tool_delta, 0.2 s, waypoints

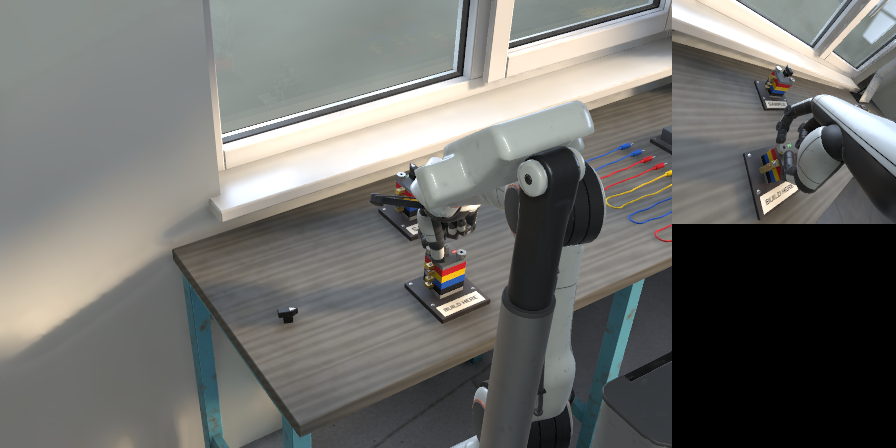R 194 1033 1331, 2 100 4, 23 -5 97, 0, tips 12 54 154, 37 78 156, 9 64 98, -14 59 88, -30 58 79. Base. Camera 1128, 0 59 81, 100 0 0

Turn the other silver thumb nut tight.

R499499500500500502500t512505496i493494495m500500500r500500500l500500499 B500500500
